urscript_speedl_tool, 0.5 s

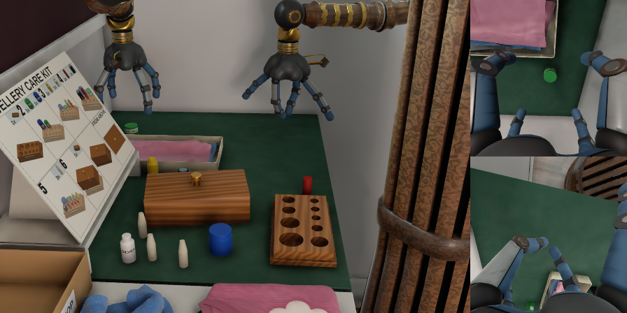R 144 552 1429, 0 100 0, -61 0 -79, 10, tips 0 -15 179, 146 0 157, 0 15 179, -146 0 157. L -321 528 1469, 0 100 1, -74 1 -68, 169, tips 0 94 179, 95 0 179, 0 -94 179, -95 0 179. Base. Camera 652, 0 44 90, 100 1 0

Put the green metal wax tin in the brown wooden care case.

speedl(in_tool([0.000, 0.000, 0.000, 0.00, 0.00, 0.00]), a=5) # right
rq_move(242) # right
set_thumb([0.000, 0.000, 0.000]) # right
set_index([0.000, 0.000, 0.000]) # right
set_middle([0.000, 0.000, 0.000]) # right
set_ring([0.000, 0.000, 0.000]) # right
speedl(in_tool([0.000, 0.000, 0.000, 0.00, 0.00, 0.00]), a=5) # left
rq_move(75) # left
set_thumb([0.000, -0.022, 0.000]) # left
set_index([-0.033, 0.000, 0.000]) # left
set_middle([0.000, 0.033, 0.000]) # left
set_ring([0.030, 0.000, 0.000]) # left
set_base([0.000, 0.000, 0.000])
